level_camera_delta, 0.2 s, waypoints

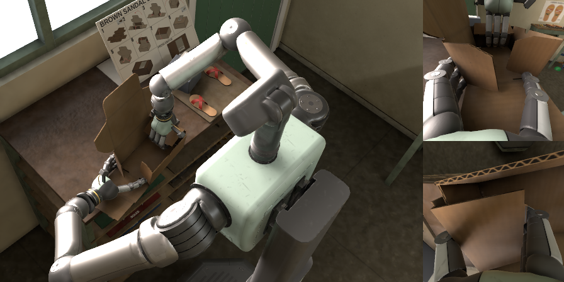R -46 1468 1046, 5 100 6, -62 8 -78, 42, tips 0 -38 144, 23 23 145, 0 21 146, -23 22 146. L -171 1467 895, 61 20 77, 78 0 -62, 113, tips 0 65 149, 23 -69 148, 0 -66 149, -23 -57 148. Base. Camera 2348, 7 81 58, 100 -8 0

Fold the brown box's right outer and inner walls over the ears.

R500495502496501504484t500510499i500500500m500498500r500494500 L502500501500499500485t500489501i500504502m500504500r500504500 B500500500
